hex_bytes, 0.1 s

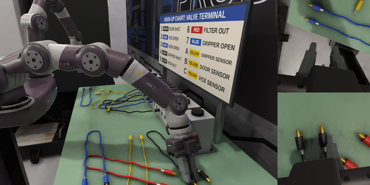R 150 431 421, 18 91 -37, -90 0 -44, 14. L -408 284 1203, 0 100 1, 41 1 -91, 30. Base. Camera 448, 0 35 94, 100 1 0

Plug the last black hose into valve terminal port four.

800800800800800800FFF800800800800800800AF0800800800
